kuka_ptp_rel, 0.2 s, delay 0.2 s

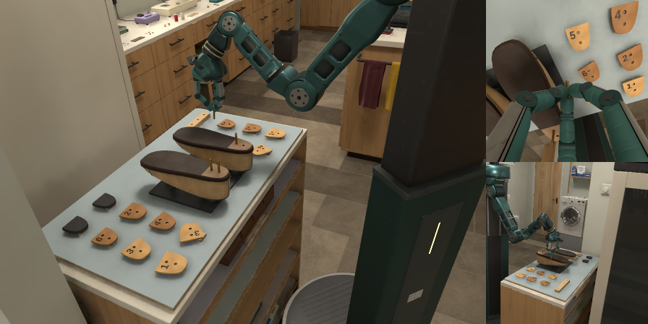R joints -41 27 107 24 -100 153, 397 331 168, 0 1 -100, -20 -98 -1, 1, tips 0 -7 152, 10 6 152, -8 4 152. Torso joints 773. Base. Camera -594 615 664, 77 -29 -57, -38 -92 -5

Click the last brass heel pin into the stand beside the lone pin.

PTP_REL {A1 -2.86, A2 -5.44, A3 9.44, A4 -0.41, A5 -3.36, A6 1.89}
GRIP(0.0)
